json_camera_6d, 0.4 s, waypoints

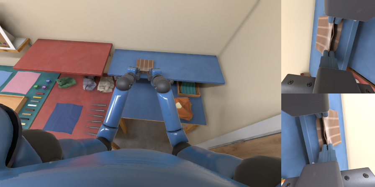R 72 -144 782, -17 -49 86, 2 -87 -49, 3. L -23 -151 787, 28 -47 84, -7 86 50, 3. Base. Camera 1755, 0 -52 -86
{"right": {"position": [0.072, -0.144, 0.782], "rotation": [-0.985, 0.069, -0.159, 0.018, -0.870, -0.493], "gripper": 0.003}, "left": {"position": [-0.023, -0.151, 0.787], "rotation": [0.959, 0.198, -0.205, -0.071, 0.862, 0.502], "gripper": 0.003}, "base": [0.000, 0.000, 0.000]}

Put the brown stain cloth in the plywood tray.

{"right": {"position": [0.072, -0.146, 0.776], "rotation": [-0.985, 0.069, -0.159, 0.019, -0.869, -0.495], "gripper": 0.020}, "left": {"position": [-0.023, -0.154, 0.781], "rotation": [0.959, 0.198, -0.205, -0.071, 0.862, 0.501], "gripper": 0.020}, "base": [0.000, 0.000, 0.000]}
